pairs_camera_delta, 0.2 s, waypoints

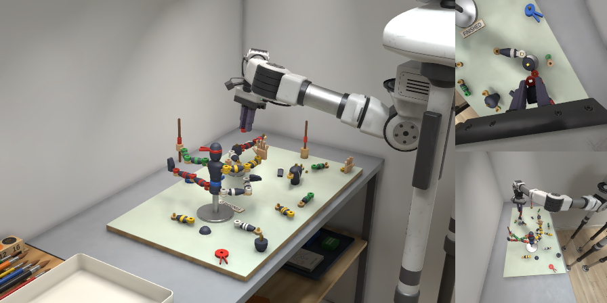R 59 -82 1988, -17 95 25, -60 -30 74, 18. Base. Camera 866, 1 -92 -38

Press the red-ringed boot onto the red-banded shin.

position x=+32 y=-5 z=+49 rotation rx=-0.2 ry=-9.4 rz=-3.5 grip=-18 | base forward=+0 left=+0 turn_left=+0.0
